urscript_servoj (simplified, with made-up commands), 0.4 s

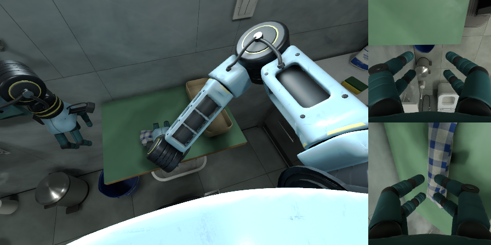R joints 92 8 -125 120 -142 84 131, 400 -14 929, 65 -3 -76, -76 4 -65, 15, tips 19 -16 130, 19 15 130, -19 14 130, -19 -15 130. L joints 98 62 -103 119 -90 83 -124, 417 230 1022, 0 0 -100, -100 0 0, 52, tips 19 34 131, 19 -34 131, -19 -34 131, -19 34 131. Torso joints 776. Base. Camera 119 -17 1461, 50 -14 -86, -27 -96 0
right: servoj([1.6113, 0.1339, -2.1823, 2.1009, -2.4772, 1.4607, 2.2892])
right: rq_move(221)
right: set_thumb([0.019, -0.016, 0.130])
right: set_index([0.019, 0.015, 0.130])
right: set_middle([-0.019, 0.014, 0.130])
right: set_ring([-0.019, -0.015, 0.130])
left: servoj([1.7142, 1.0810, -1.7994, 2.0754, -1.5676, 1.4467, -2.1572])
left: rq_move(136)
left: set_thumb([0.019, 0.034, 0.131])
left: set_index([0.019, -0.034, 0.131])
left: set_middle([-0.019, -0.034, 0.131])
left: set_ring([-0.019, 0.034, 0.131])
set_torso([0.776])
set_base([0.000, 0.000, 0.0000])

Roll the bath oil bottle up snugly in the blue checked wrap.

right: servoj([1.5651, 0.0235, -2.2859, 2.0726, -2.6408, 1.6091, 2.4337])
right: rq_move(255)
right: set_thumb([0.019, -0.005, 0.127])
right: set_index([0.019, -0.001, 0.125])
right: set_middle([-0.019, -0.001, 0.125])
right: set_ring([-0.019, 0.001, 0.125])
left: servoj([1.7165, 1.0814, -1.7975, 2.0756, -1.5647, 1.4495, -2.1578])
left: rq_move(137)
set_torso([0.775])
set_base([0.000, 0.000, -0.0004])
